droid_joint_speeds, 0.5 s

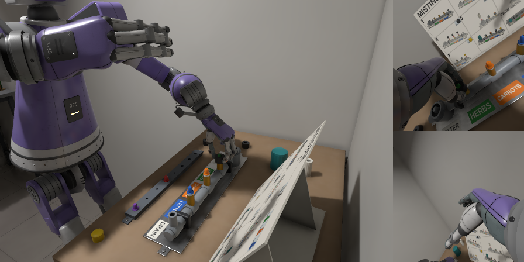R joints 37 57 -9 127 -88 35 -125, 416 -106 1316, 4 97 -24, 95 4 30, 96, tips 15 -12 123, 21 106 124, 4 106 125, -13 107 122. L joints 29 52 -37 121 27 -70 45, 419 213 939, 0 1 -100, -100 8 1, 24, tips 16 -26 124, 23 -66 125, 6 -65 125, -10 -40 61. Torso joints 529. Base. Camera 712 -427 1356, -46 78 -42, 87 49 -4

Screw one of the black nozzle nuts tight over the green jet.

[0.00, 0.00, 0.00, 0.00, -0.01, 0.00, 0.01, 0.00, 0.000, 0.000, 0.000, 0.000, 0.000, 0.000, 0.000, 0.000, 0.000, 0.000, 0.000, 0.000, 0.63, 0.27, -0.56, -0.58, 1.84, 0.58, -2.51, 0.90, 0.000, 0.000, 0.000, 0.000, 0.000, 0.000, 0.000, 0.000, 0.000, 0.000, -0.003, -0.009, 0.000, 0.000, 0.000, 0.000]
